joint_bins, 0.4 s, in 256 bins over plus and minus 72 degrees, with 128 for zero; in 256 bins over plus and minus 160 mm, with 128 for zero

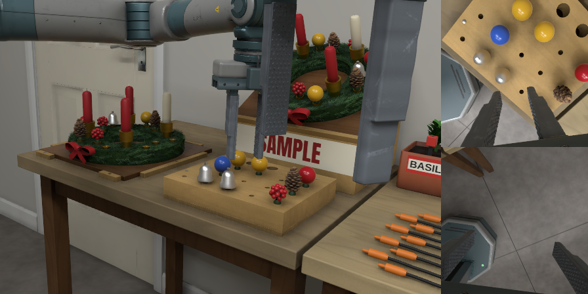R joints -19 125 25 120 -60 76 -140, 456 -394 268, 0 0 -100, 0 -100 0, 128. L joints 88 20 -83 94 -91 97 -23, 607 39 127, -2 0 -100, 99 -12 -2, 42. Torso joints 616. Base. Camera 244 -697 358, 38 89 -26, 92 -38 4

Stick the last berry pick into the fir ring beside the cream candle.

128 128 128 128 128 128 128 255 127 117 126 112 125 125 122 85 128 128 128 128
